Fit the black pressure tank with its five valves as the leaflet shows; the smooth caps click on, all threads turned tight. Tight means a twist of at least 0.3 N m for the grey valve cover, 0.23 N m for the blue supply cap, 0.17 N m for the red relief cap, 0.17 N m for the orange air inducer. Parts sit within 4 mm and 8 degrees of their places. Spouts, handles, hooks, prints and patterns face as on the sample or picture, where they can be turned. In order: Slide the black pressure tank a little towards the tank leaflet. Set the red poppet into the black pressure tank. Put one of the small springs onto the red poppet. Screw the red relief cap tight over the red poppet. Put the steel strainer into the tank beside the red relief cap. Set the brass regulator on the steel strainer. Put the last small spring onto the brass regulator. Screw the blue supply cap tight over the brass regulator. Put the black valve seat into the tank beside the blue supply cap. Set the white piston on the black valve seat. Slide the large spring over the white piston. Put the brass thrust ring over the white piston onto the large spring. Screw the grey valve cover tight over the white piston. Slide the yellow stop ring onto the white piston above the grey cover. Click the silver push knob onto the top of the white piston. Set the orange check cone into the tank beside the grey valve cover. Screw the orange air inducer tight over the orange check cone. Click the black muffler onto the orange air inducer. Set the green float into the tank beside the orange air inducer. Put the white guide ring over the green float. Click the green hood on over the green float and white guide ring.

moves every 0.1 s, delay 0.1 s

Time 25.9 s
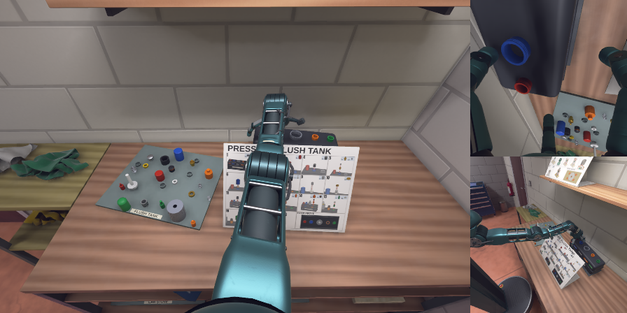C544 R535634421487596525438512423137t500423653i566538653m434538653e516585328

R500508499
R499505496
R498502495499500500500
R497502493498500501500
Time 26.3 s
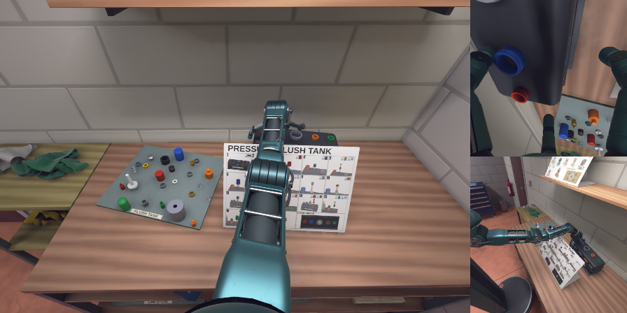C544 R535638420487595527437513424138t500421653i566538653m434538653e517590327

R497501491498500502500t500502500
R497500490497500503500t500505501
R497500488496501503500t500508502
R498499486496501502500t500512503
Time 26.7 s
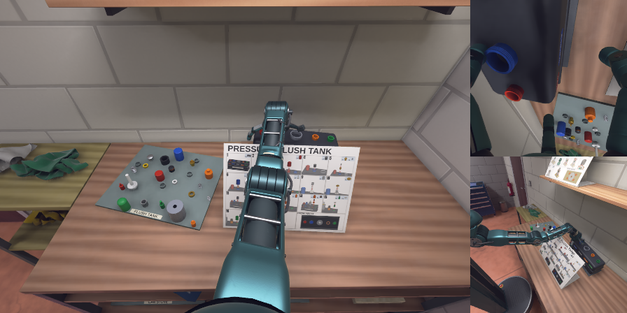C544 R534638418484596525437510423143t500414650i566538653m434538653e517592325

R498500488t500515504
Rt500518505
R500501493499502501500t500519505
Rt500521505
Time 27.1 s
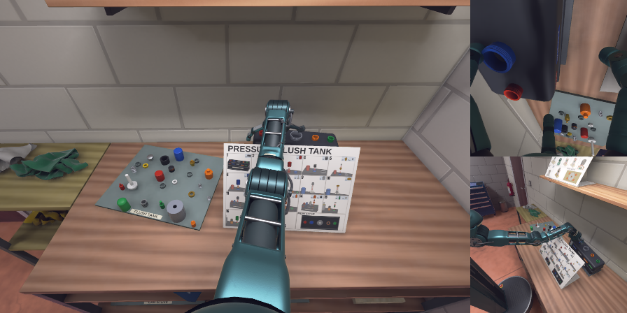C544 R533637415483596522438507422143t500414650i566538653m434538653e517593325

Rt500521504
Rt500521504
R499502494t500521504
Rt500520504
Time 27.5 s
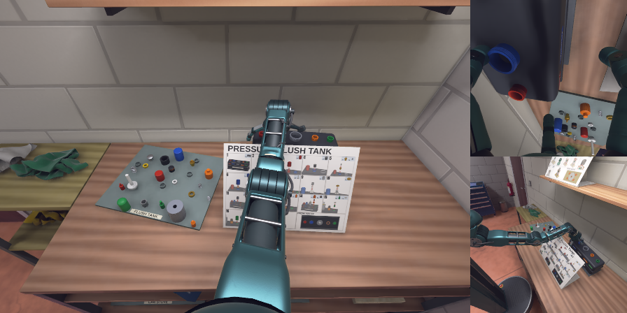C544 R533637415483596523437507422140t500419651i566538653m434538653e517593325

Rt500520504
Rt500519503
hold
hold
